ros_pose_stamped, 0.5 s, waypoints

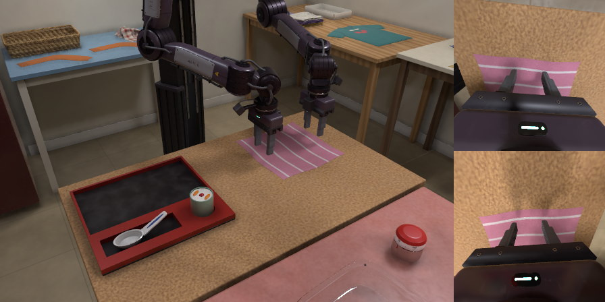R 366 -200 43, 0 1 -100, -89 45 1, 52. L 455 -18 44, 0 0 -100, 89 -45 0, 53. Base. Camera 794 -1074 642, -46 71 -54, 85 53 -1
right_pose: {position: {x: 0.3665, y: -0.2000, z: 0.0433}, orientation: {x: 0.524, y: -0.852, z: -0.003, w: 0.000}}
right_gripper: {position: 0.0519}
left_pose: {position: {x: 0.4550, y: -0.0183, z: 0.0438}, orientation: {x: -0.853, y: -0.523, z: 0.000, w: 0.002}}
left_gripper: {position: 0.0526}
base: {forward: 0.0000, left: 0.0000, turn_left: 0.000}

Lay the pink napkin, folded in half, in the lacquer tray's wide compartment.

right_pose: {position: {x: 0.3643, y: -0.2005, z: 0.0093}, orientation: {x: 0.524, y: -0.852, z: 0.000, w: -0.001}}
left_pose: {position: {x: 0.4529, y: -0.0172, z: 0.0100}, orientation: {x: -0.852, y: -0.523, z: 0.000, w: 0.001}}
base: {forward: 0.0000, left: -0.0001, turn_left: 0.000}
